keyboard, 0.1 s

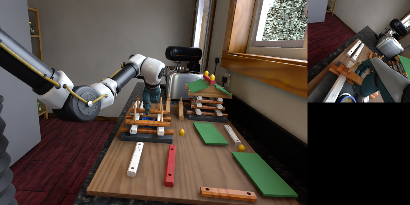R -12 286 854, 0 100 2, -2 -2 100, 29, tips 15 24 125, 24 68 125, 6 68 126, -10 43 57, -21 38 54. Base. Camera 366, 2 28 96, 100 -6 0

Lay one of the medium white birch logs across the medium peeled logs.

> z4 thumb 0 1 0 ring 0 -1 5
